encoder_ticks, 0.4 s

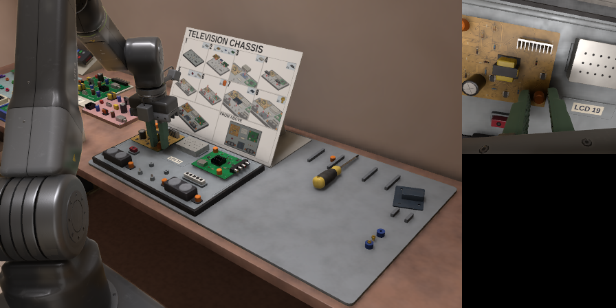R joints -40 50 81 0 50 25, 512 301 748, -1 0 -100, 25 -97 0, 21. Torso joints 350. Base. Camera -167 -620 1355, 61 61 -50, 68 -73 -7
1588,2617,2964,2052,2612,2337,21,350,0,0,2048

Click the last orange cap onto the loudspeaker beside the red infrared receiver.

1589,2602,2963,2052,2627,2336,26,351,0,0,2048
